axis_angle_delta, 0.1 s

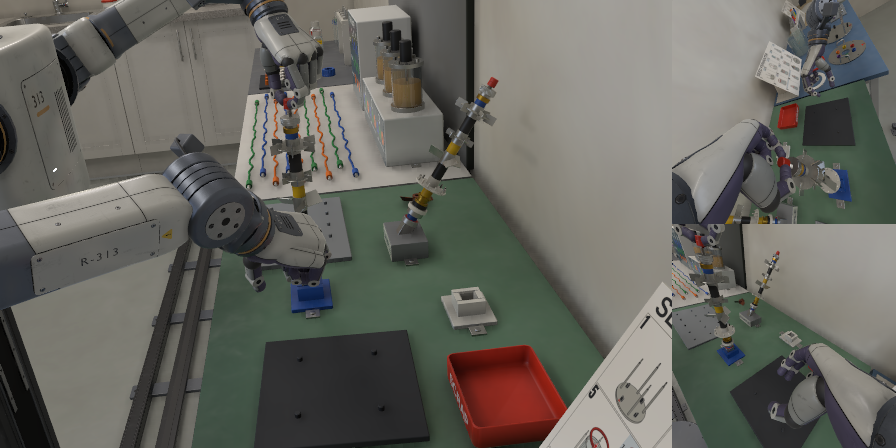R 443 -252 203, -19 41 -89, 91 42 0, 40, tips 15 19 125, 24 74 125, 7 74 126, -10 40 66, -22 39 60. L 475 16 337, 0 0 -100, -50 86 0, 3, tips 17 -33 106, 18 -59 109, 7 -44 64, -10 -43 57, -22 -42 52. Camera 491 -976 612, 3 90 -43, 99 -8 -9

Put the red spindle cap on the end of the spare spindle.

right position: 0.0 0.0 0.0; gripper: 4.0; thumb: 0.0 0.0 0.0; index: 0.0 0.0 0.0; middle: 0.0 0.0 0.0; ring: 0.0 0.0 0.0; little: 0.0 0.0 0.0
left position: 0.0 0.0 -0.5; gripper: 0.0; thumb: 0.0 -0.5 -0.2; index: 0.1 0.5 -0.2; middle: 0.0 0.0 0.0; ring: 0.0 0.0 0.0; little: 0.0 0.0 0.0
